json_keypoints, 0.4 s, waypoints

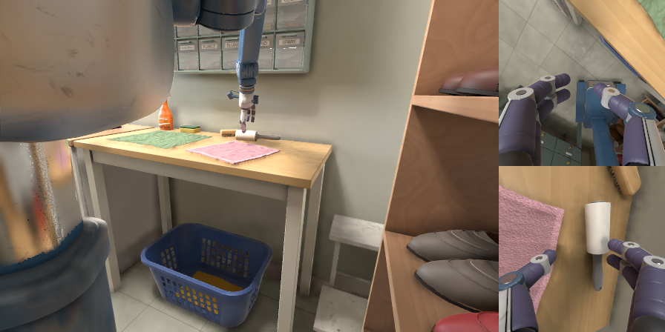R 698 -396 887, 41 -11 -91, 78 -47 41, 68, tips 0 -43 146, 12 42 147, -12 42 147. L 657 226 932, 0 0 -100, 0 -100 0, 31, tips 0 25 146, 12 -23 147, -12 -23 147. Camera -317 -176 1019, 93 -22 -29, -22 -98 2
{"right": {"points": [649.0, -383.1, 995.6, 663.4, -375.8, 868.8, 732.6, -416.9, 904.9], "thumb": [0.0, -43.2, 145.6], "index": [11.5, 42.1, 146.6], "middle": [-11.5, 42.1, 146.6]}, "left": {"points": [657.0, 225.6, 1051.6, 656.5, 200.1, 931.6, 656.5, 251.0, 931.6], "thumb": [0.0, 24.6, 145.7], "index": [11.5, -23.3, 146.7], "middle": [-11.5, -23.3, 146.7]}}

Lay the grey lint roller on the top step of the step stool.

{"right": {"points": [649.7, -382.6, 986.0, 664.1, -375.2, 859.2, 733.4, -416.3, 895.4], "index": [11.5, 42.4, 146.6], "middle": [-11.5, 42.4, 146.6]}, "left": {"points": [657.5, 225.6, 1042.4, 657.2, 200.0, 922.4, 657.2, 251.0, 922.4], "thumb": [0.0, 24.6, 146.0], "index": [11.5, -23.7, 146.8], "middle": [-11.5, -23.7, 146.8]}}
